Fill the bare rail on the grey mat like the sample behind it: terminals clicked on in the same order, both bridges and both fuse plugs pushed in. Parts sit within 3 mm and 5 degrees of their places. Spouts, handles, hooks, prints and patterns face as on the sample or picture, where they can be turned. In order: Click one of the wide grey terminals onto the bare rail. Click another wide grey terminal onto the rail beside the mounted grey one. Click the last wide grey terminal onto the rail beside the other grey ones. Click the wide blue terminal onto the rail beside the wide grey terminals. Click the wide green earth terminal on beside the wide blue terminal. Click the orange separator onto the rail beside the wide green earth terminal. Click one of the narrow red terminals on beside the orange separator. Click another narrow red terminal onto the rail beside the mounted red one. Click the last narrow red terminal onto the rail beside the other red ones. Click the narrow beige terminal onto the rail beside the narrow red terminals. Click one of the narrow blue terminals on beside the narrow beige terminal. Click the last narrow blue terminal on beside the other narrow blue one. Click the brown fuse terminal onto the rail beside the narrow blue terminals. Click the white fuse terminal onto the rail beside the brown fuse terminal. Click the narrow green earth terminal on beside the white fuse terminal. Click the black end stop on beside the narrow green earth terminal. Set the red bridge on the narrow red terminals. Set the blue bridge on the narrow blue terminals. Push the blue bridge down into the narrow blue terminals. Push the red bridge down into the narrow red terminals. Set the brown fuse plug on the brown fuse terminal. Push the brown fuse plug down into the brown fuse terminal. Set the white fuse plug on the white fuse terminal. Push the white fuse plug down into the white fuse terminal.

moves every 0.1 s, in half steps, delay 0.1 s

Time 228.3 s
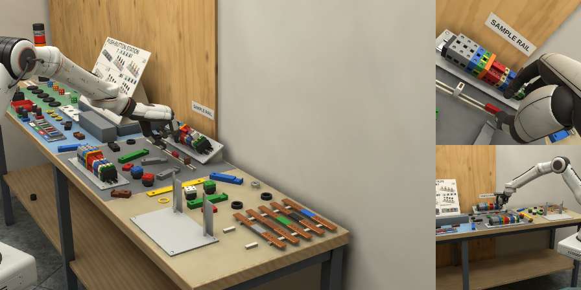C520 R456670719528595513585469542002t528563673i530611678m509561605r486557594l470556585e372574608

Rt502511497
hold
hold
hold
R504506501502498500500
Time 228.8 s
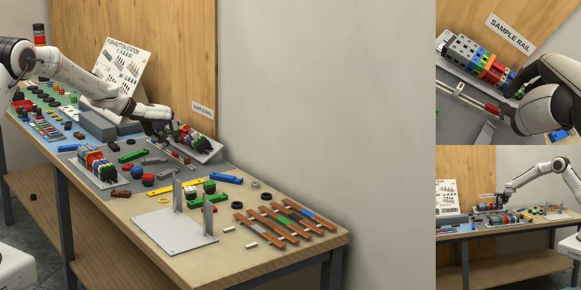C520 R456670719528595513585469542000t530574670i530611678m509561605r486557594l470556585e372574608

R509516504
R512526506500498500500
R512528506500496500500
R509528504
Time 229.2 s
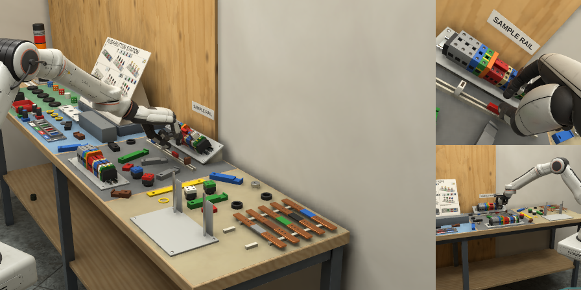C520 R459675720527595514585469544000t530574670i530611678m509561605r486557594l470556585e374576611

R507528503
R504522501
R502518500
hold
